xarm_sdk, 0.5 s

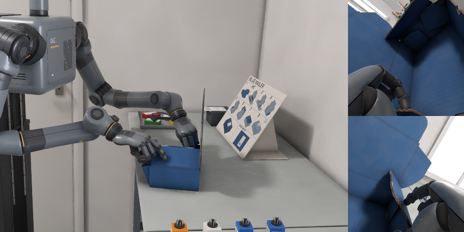R 480 -119 85, 44 11 -89, 89 -23 40, 25, tips 22 30 122, 28 99 124, 6 44 75, -13 40 66. L 579 115 43, 32 -6 -95, -48 85 -22, 0, tips 14 -30 108, 24 -44 105, 6 -45 63, -14 -43 56. Base. Camera 763 -1369 600, -16 95 -27, 98 18 5
right.set_servo_cartesian([479.9, -119.4, 85.1, 155.7, -11.2, 80.4])
right.set_gripper_position(221)
right.move_thumb(22.1, 29.9, 121.9)
right.move_index(28.4, 98.9, 124.4)
right.move_middle(5.6, 43.9, 74.7)
right.move_ring(-13.1, 40.5, 66.5)
left.set_servo_cartesian([578.8, 114.9, 43.0, -167.0, 14.0, -147.4])
left.set_gripper_position(0)
left.move_thumb(13.7, -29.9, 108.3)
left.move_index(23.7, -43.6, 105.1)
left.move_middle(5.6, -44.9, 63.0)
left.move_ring(-13.6, -43.3, 56.0)
base.move(0.0, 0.0, 0.0)

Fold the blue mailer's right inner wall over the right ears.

right.set_servo_cartesian([466.0, -120.0, 92.9, 165.4, -10.8, 79.0])
right.set_gripper_position(222)
right.move_thumb(22.2, 29.8, 122.1)
right.move_index(28.3, 97.5, 124.7)
right.move_middle(5.6, 43.9, 74.1)
right.move_ring(-13.2, 40.5, 66.3)
left.set_servo_cartesian([578.7, 115.5, 37.7, -167.0, 13.6, -147.4])
left.move_thumb(24.1, -42.3, 103.0)
left.move_index(22.7, -27.5, 86.3)
left.move_middle(5.6, -44.9, 62.9)
left.move_ring(-13.4, -43.4, 56.0)
